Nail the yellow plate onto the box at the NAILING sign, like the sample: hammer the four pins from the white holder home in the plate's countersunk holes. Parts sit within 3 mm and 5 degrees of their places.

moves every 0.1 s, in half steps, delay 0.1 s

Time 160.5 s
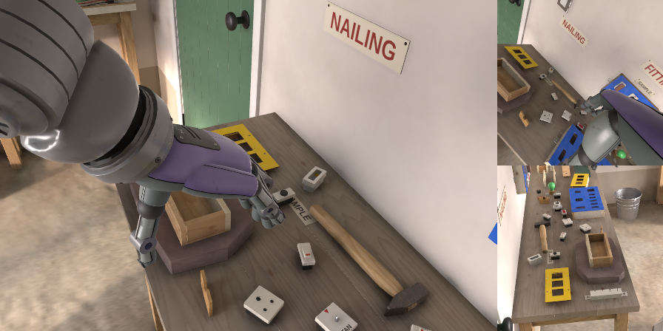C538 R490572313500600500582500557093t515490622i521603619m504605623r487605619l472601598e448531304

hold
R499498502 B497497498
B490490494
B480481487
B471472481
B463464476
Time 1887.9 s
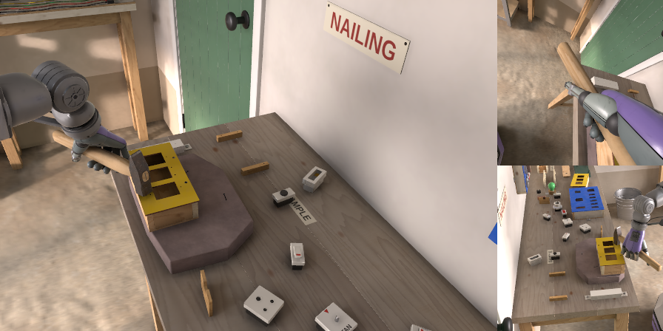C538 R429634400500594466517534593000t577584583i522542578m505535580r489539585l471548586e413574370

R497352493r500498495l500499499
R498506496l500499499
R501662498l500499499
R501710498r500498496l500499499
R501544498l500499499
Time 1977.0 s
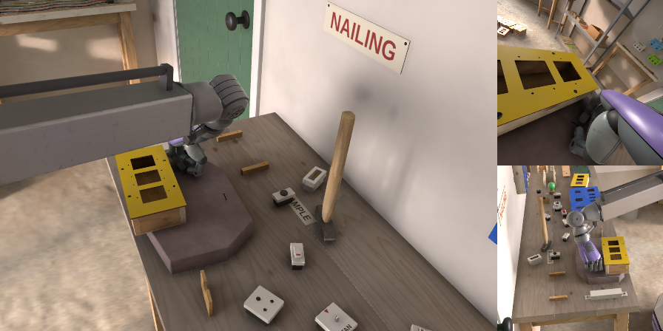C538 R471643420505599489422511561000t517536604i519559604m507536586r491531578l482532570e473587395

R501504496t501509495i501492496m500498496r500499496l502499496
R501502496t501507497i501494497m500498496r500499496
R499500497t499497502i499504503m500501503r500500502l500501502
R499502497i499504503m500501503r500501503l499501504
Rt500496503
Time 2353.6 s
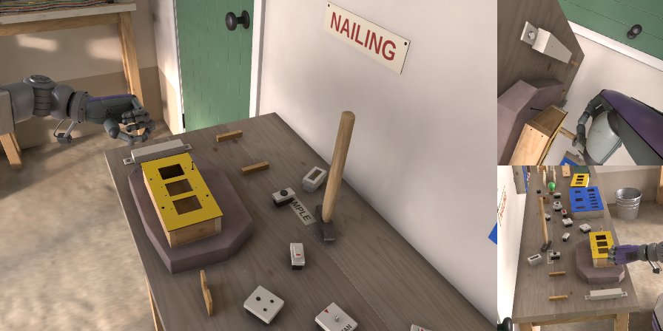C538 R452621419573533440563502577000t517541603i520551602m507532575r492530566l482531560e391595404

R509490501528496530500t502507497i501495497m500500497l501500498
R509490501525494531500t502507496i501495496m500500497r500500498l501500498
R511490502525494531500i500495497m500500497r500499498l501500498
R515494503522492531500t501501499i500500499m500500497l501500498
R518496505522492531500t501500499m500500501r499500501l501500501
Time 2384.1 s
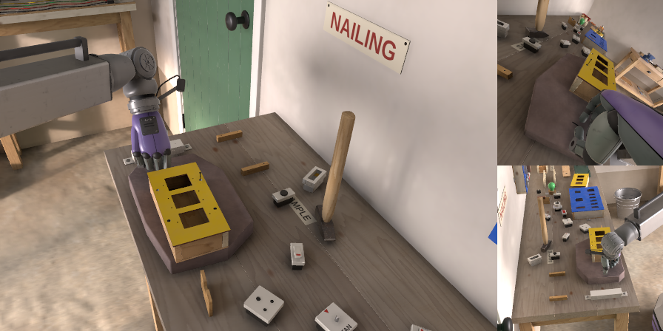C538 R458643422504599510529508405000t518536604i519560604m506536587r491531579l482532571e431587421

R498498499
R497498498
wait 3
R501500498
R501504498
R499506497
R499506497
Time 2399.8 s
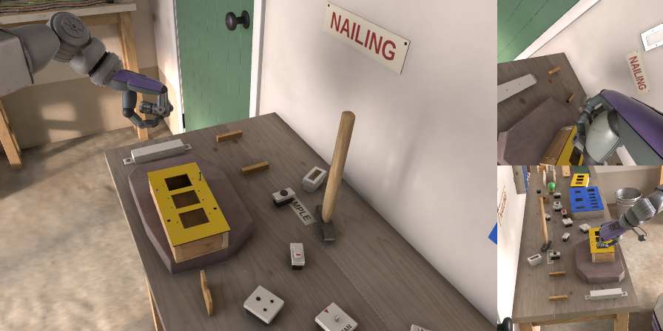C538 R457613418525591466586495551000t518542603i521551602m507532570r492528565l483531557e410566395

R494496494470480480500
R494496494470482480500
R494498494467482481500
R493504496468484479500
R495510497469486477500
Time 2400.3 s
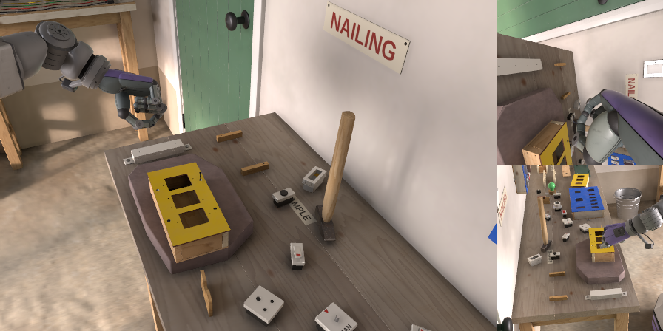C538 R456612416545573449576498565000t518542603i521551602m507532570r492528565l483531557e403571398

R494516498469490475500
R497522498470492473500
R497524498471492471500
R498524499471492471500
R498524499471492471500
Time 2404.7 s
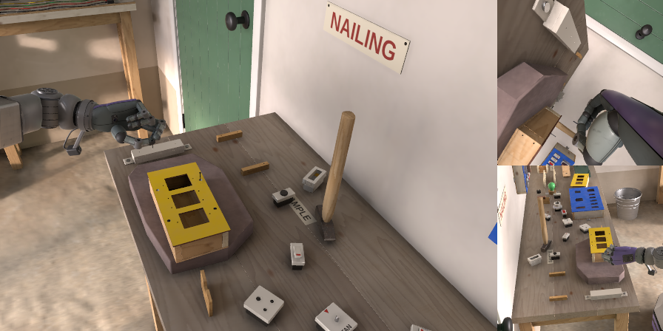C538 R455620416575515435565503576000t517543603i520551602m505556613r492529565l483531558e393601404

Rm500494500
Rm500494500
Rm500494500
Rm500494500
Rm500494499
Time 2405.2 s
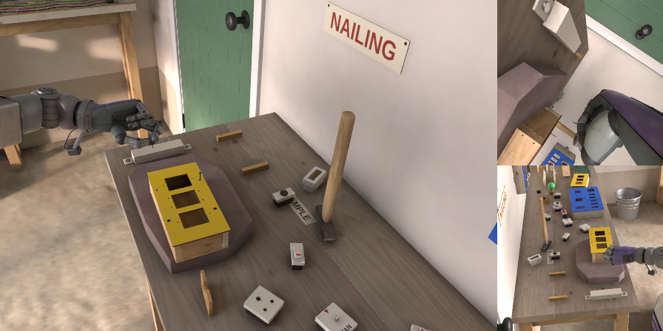C538 R455620416575515435565503576000t517543603i520551602m505550613r492529565l483531558e393601404

Rm500493498
hold
Rm500497499
Rm500498499
hold
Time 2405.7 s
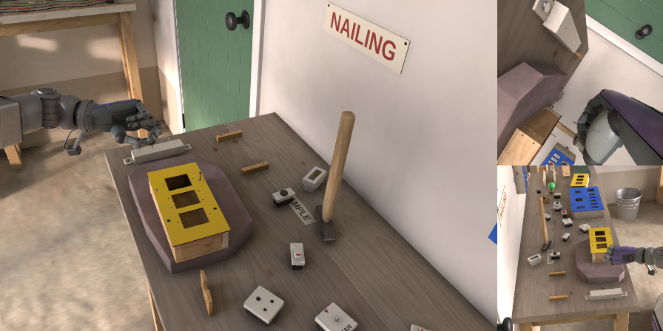C538 R455620416575515435565503576000t517542602i520551602m505541611r492529565l483531558e393601404

Rm501500500
Rm500501500
hold
hold
hold
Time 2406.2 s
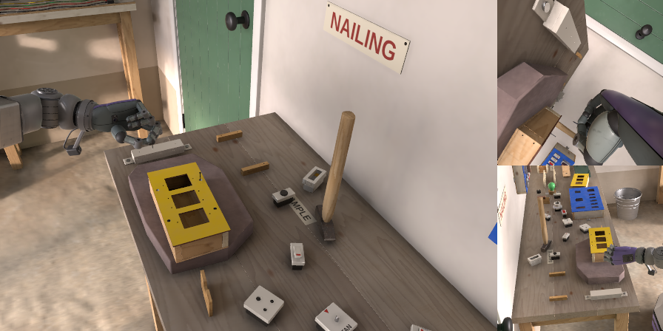C538 R455620416575515435565503576000t517542602i520551602m505541611r492529565l483531558e393601404

hold
hold
hold
hold
hold
hold
hold
Rm500501502
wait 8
R500498488501500498500
R502496475504500498500
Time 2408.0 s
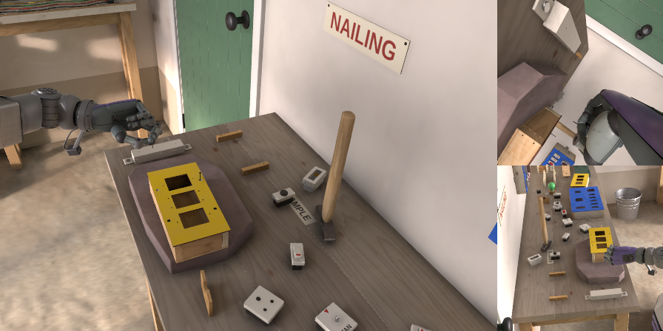C538 R455620416575515435565503576000t517542603i520551602m505542613r492529565l483531558e393601404

R502492456508500496500
R502490442511498495500
R504490436508498496500
R507492438507500497500
R515496445
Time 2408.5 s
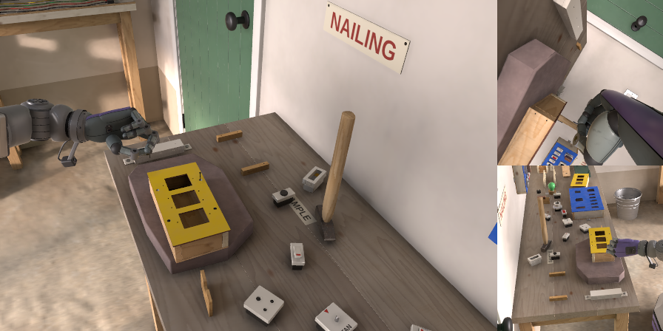C538 R456619404576516437564497576000t517542603i520551602m505542613r492529565l483531558e392600393

R518500447
R520500451
R520500451
R517500459
R513502470501500498500
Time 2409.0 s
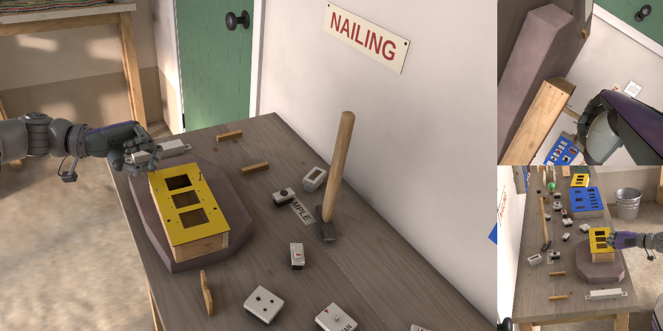C538 R461619392576517437565495576000t517542603i520551602m505542613r492529565l483531558e395599381

R507500483
hold
hold
hold
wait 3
R499506497
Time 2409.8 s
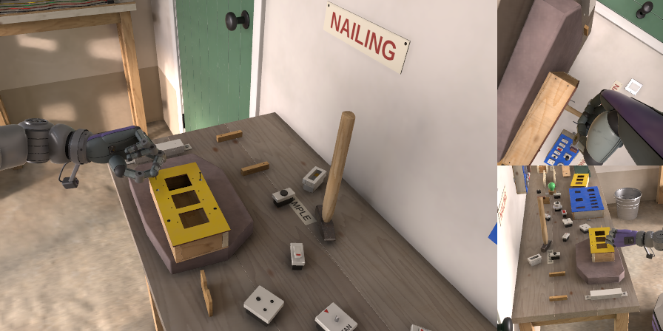C538 R462619389576517437565495576000t517542603i520551602m505542613r492529565l483531558e396600377

R501512498
R501516498
R502516497
hold
R499504497
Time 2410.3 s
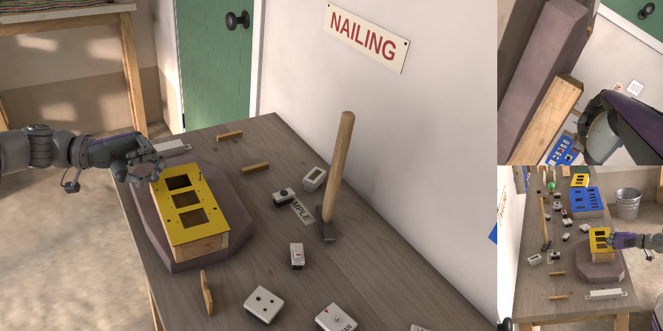C538 R462623389576517437565495576000t517542603i520551602m505542613r492529565l483531558e396602378

R499500497500500500500
hold
R501498498
hold
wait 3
R499498497
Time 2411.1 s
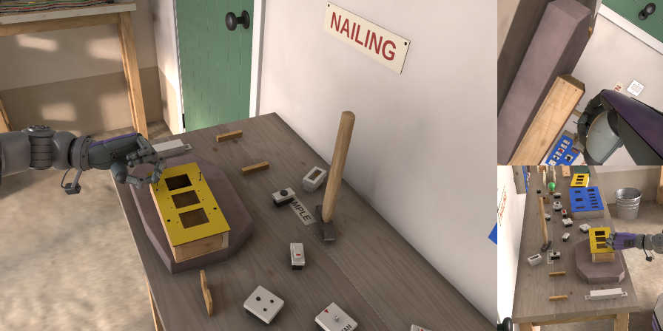C538 R462623389576517437565495576000t517542603i520551602m505542613r492529565l483531558e396603378

hold
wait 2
R498520499
R498540499
R501536498
R501518498
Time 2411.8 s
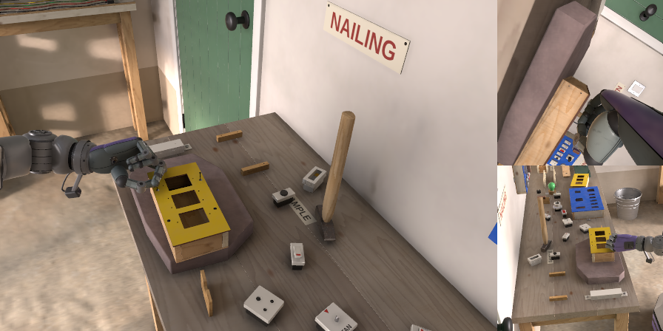C538 R462626389576516437565494576000t516543602i520551602m505542613r492529565l483531558e396606378

R501506498m500501500
R503498499m500502500
R501496498m500503500
Rm500503501
hold
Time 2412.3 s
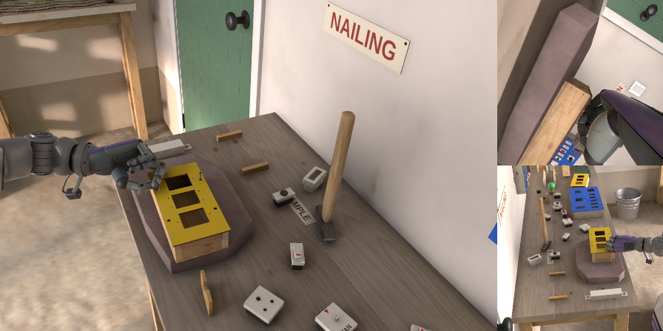C538 R462626389576517437565495576000t516543602i520551602m505542612r492529565l483531558e396606378

Rm500502502
Rm500501503
Rm499503504
Rm500512507
Rm500507502
Rm501507501
Rm501507501
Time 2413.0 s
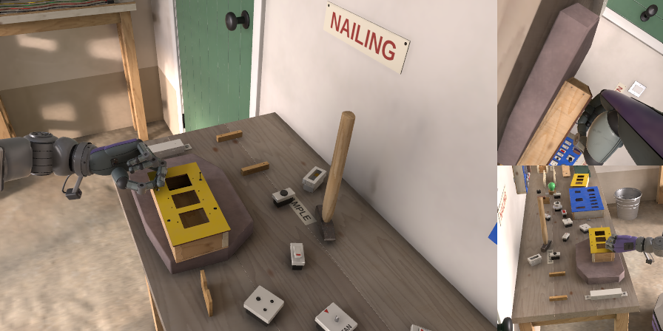C538 R462626389576516437565495576000t516543602i520551602m505551618r492529565l483531558e396606378

Rm501509502
Rm500509503
Rm500509502
Rm500509502
hold
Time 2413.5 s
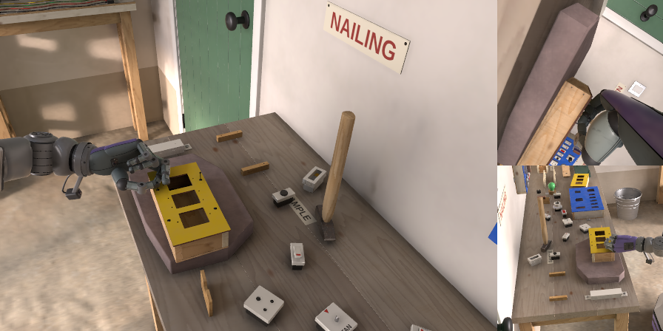C538 R462626389576516437565495576000t516543602i520551602m505562620r492529565l483531558e396606378

hold
Rt501499501i499505501m500477481r499502511l500501510
Rt501494502i499509502m500469467
Rt501491502i499511502m501474470
Rt500492501m501489482r500501504
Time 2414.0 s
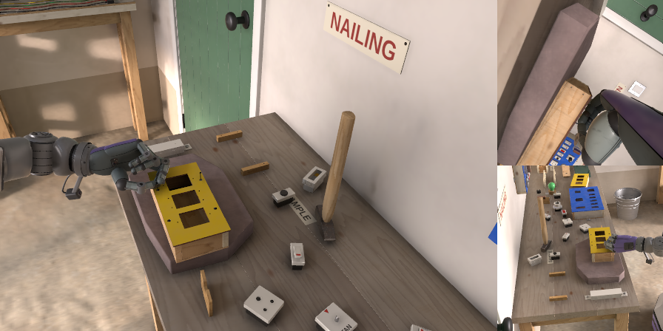C538 R462626389576516437565495576000t517542603i520554603m505548606r492530573l483531565e396606378

Rt499495501r500500502l500501502
Rt499499500m501499497l500501502
Rt501500500l500501503
Ri499500500
hold
hold
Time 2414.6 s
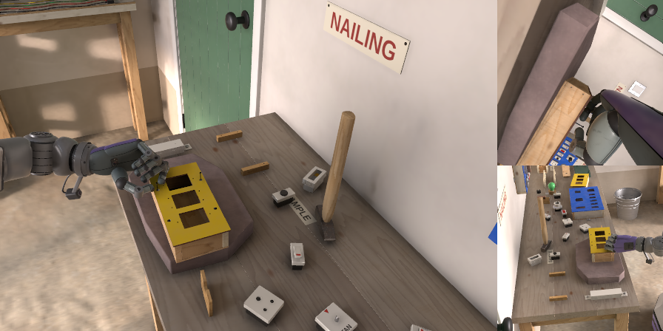C538 R462626389576517437565495576000t517534604i519562604m507537587r492531578l482532570e396606378

Ri500499500
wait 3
R501496498
R501492498
R499486497
R499480497
R499472497
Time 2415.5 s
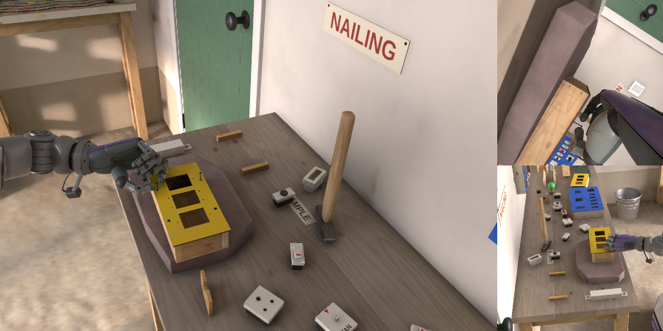C538 R462625389576517437565495576000t518534604i518562604m507537587r492531578l482532570e396605378

R501464498
R501458498
R501458498
R499466497
R499476497t500501500
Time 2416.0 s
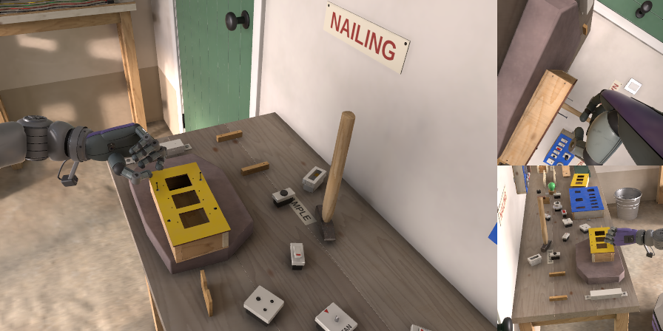C538 R462617389576517437565495576000t518534604i518562604m507537587r492531578l482532570e396598377

R501486498
hold
hold
hold
R499486497t500495501i500504501
R499472497i499505501
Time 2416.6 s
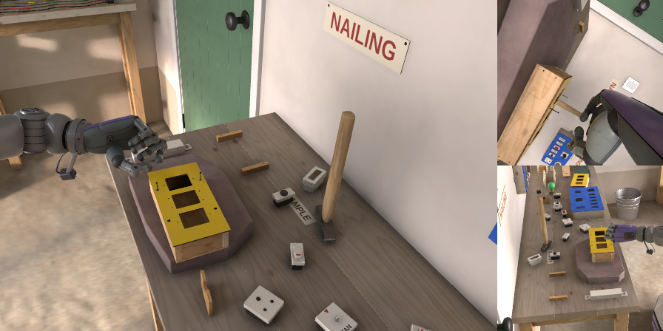C538 R462614389576517437565495576000t518535604i518562604m507537587r492531578l482532570e396595377

R502452497505502503500
R505442496512502508500t500498499
R509442494519504515500
R511452491523506520500
R514460490528508523500
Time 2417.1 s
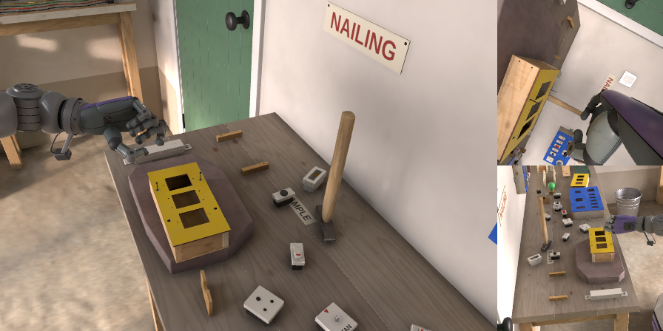C538 R463603388574525437566493575006t518530604i518566605m507537587r492531578l482532570e397584376

R515462488528508523500
R515462488530508524500
R515464488530508524500
R518464488528510523500
R520466487528510523500
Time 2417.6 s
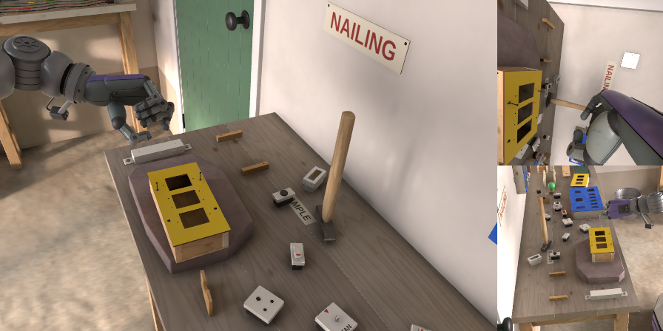C538 R466595386561554442573490568007t518530604i518566605m507537587r492531578l482532570e403566373

R524468485528508523500
R525470483531508523500
R531472482531508523500
R535476483528508523500
R538478482528508523500
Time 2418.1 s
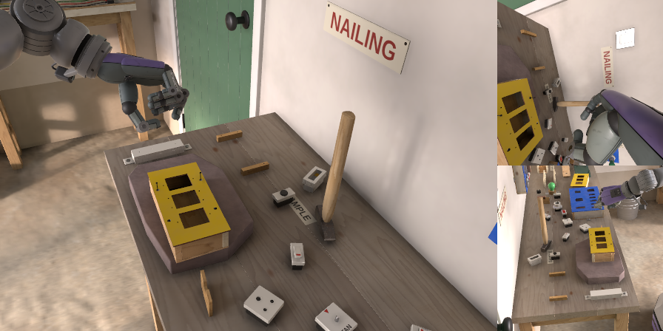C538 R471589383544578455580490559007t518530604i518566605m507537587r492531578l482532570e413552367

R541478481528508523500
R539480480530508524500
R539482480528508523500
R542480480530510524500
R542480480528510523500
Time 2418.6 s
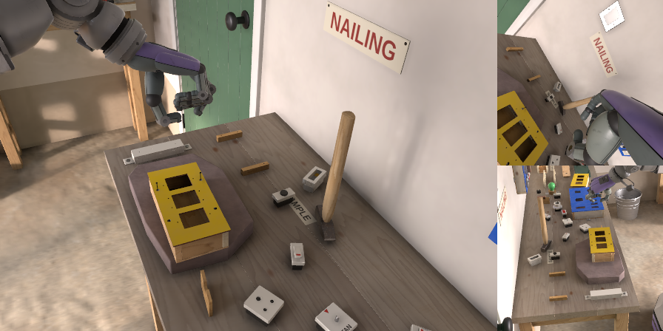C538 R480584380523594473585493551007t518530604i518566605m507537587r492531578l482532570e428543359

R542480480529508521500
R539482480529508521500
R533486483526506519500
R523490487517504514500
R513492492509504508500
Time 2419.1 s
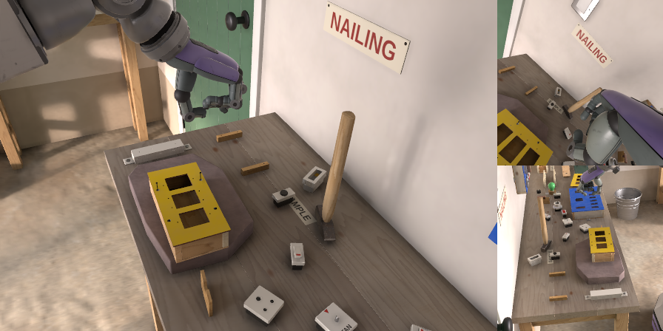C538 R489581377503600496590499544007t518530604i518566605m507537587r492531578l482532570e444536350

hold
hold
hold
Rt504502501i500503501m500500501
Rt524514503i498520507m498510516r499503505l500501502
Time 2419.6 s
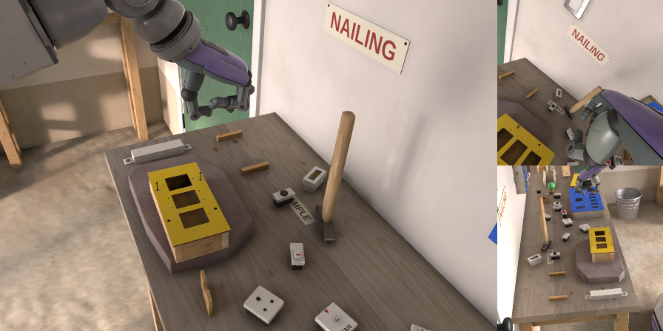C538 R491580376500600500590500543007t518530604i518566605m507537587r492531578l482532570e447535348

Rt542531497i500547505m496547536r496522529l497506514
Rt543547484i506563491m498586527r492569538l487535531
Rt524554472i508551481m501599496r492595517l478570521
Rt498547471i508525486m499565481r495583491l479579496
Ri505509492m500528482r499545479l488554482
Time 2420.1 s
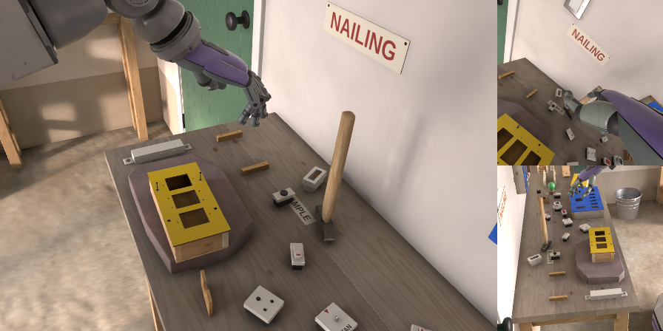C538 R491580376500600500590500543034t570583588i523634599m505630614r483609616l466581602e447535348

Rt493512491i502500500m499506495l497522485
Rt497503498i500488508m500494504r500501498l501505495
Rt503497502i498469515m500476513r501486509l501497503
Rt501496505i497459512m500461513r502468514l504480512
Rt503495505i498465504m500463508r503460510l506466513
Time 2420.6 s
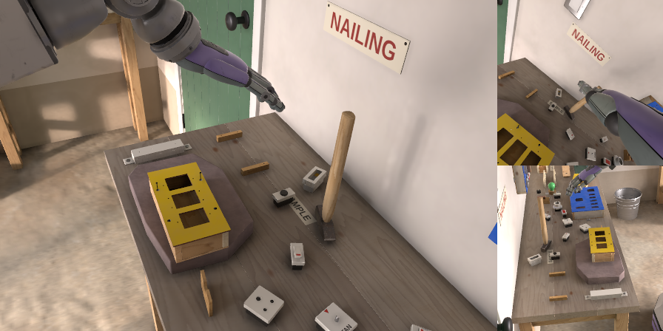C538 R491580376500600500590500543007t560601576i525617608m505629613r483628605l460616586e447535348

Rt504495503i499479499m500472500r502466503l506468508
Rt504497501l504480502
Rr501492499
Rl501495499
Rt500492506i498496503m500495503r502495503l502497502
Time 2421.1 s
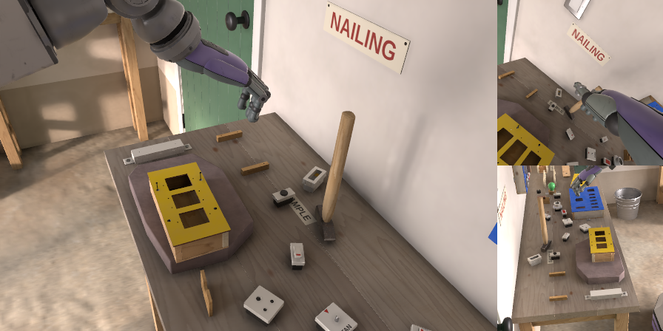C538 R491580376500600500590500543000t565596579i523588609m505594616r486588611l467580597e447535348

Rt500493504l503497502
Rt513485506i498495503m500495503r501495503l502496502
Rt520479504i499495502m500499502r501495503l501496502
Rt520478504i500495502m500501502r500497502l501496502
Rt516477502i500495502m499503502r500500502l501496502
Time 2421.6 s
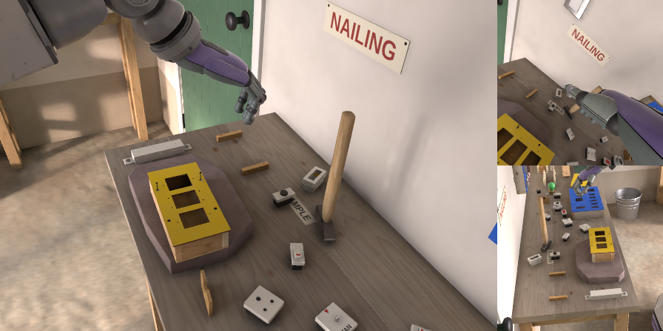C538 R491580376500600500590500543000t578578587i521582613m505589620r488581615l470574600e447535348

Rt515476501i500495502m499504502r500503502l501496502
Rt513475500i500495502m500504501r500504501l500498502
Rt511474499i500495502m500504501r500504501l500500501
Rt508475498i500495502m500504501r500504501l500503501
Rt507476496i499495501m500504501l500503501
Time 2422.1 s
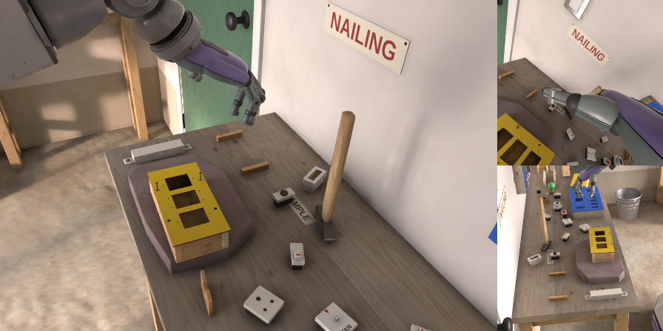C538 R491580376500600500590500543028t599541588i521574616m504595622r488585617l471571603e447535348

Rt505476495i499496501m500504501r500503501l499503501
Rt503477495i500499501r500504501l499503501
R499500497t502478495i500501502m500501500r500504501l499504501
R499508497t500483496i500502502r500504501e501510498
R499522497t499488498i500503501r500504500l500504500e499524497
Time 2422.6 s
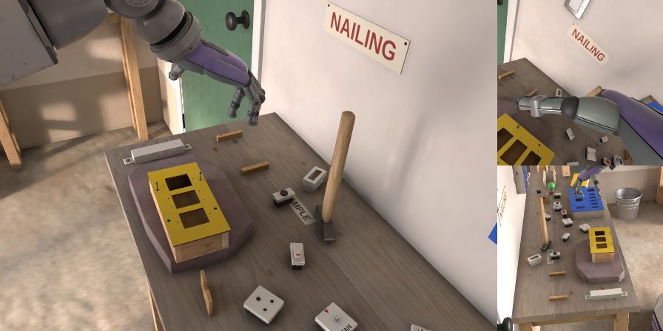C538 R491580376500600500590500543064t605506582i521571619m504599623r488591619l470577604e447535348

R499540497t499493500i500504501r500505500l500504500e499542497
R499552497t498497502i500504501r500505500l500504500e499554497
R499558497t498499503i500503501l500503500e498558499
R499558497t495500505i500503501r500503500l500503500e498558499
R499554497t491497509i500503501e498556499
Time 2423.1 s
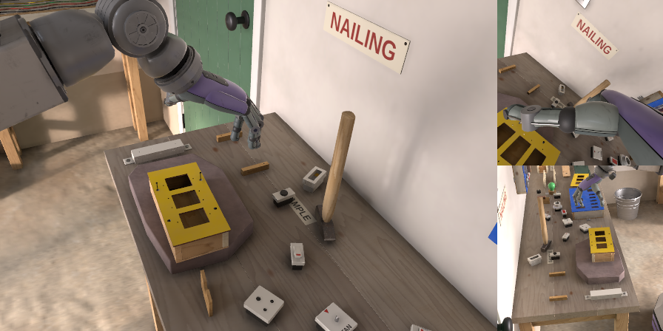C538 R491592376500600500590500543075t603498583i520577620m504599623r488598619l469582604e447546348

R499548497t488496511i500503501l500502500e498550499
R498536499t487495512i500503501l500502500e500540500
R498520499t486496511i500504501l500502500
Rt486496511i500504501l500502500
Rt485496510i500505500l500502500
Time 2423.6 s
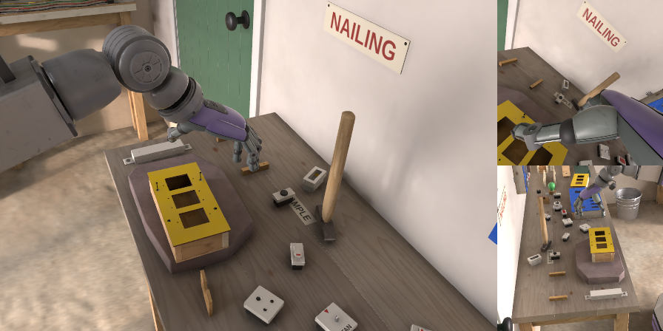C538 R491601376500600500590500543083t584492600i521582622m504599623r488599619l469586604e447557348

Rt485497509i500505500l500503499
R499500497t484498508i500505500l500503499
Rt484498507l500503499
Rt493499503i500501500l500498501
Rt483498506i500505499l500501500
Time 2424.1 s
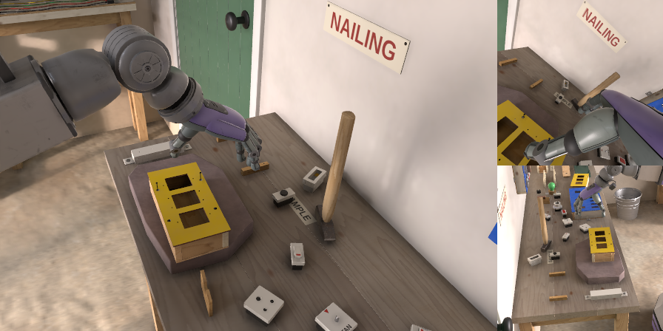C538 R491601376500600500590500543091t560488613i521589622m504599623r488599619l469589603e447557348

Rt483499505
Rt482499505l500503499
Rt483500503i500501500
Rt482501503
Rt482501502
